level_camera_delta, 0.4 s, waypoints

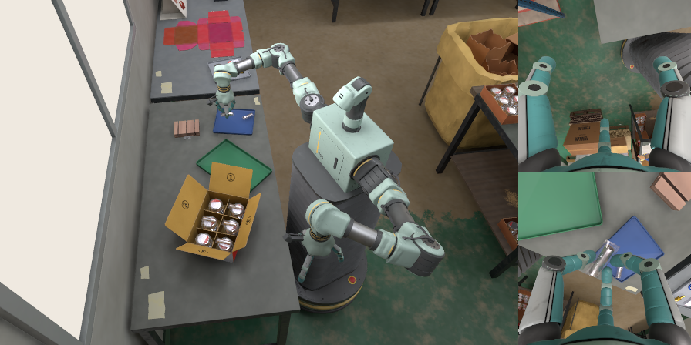R -173 1332 1441, 0 100 0, -15 -1 99, 21, tips 0 -23 146, 12 11 143, -11 11 143. L 166 1104 536, 0 100 0, -45 0 89, 142, tips 0 82 147, 71 -41 147, -71 -41 147. Base. Camera 2345, 0 78 62, 100 1 0

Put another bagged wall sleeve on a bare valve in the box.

R487473340500515500485t500510496i498495498m502495498 L500500500 B500500500
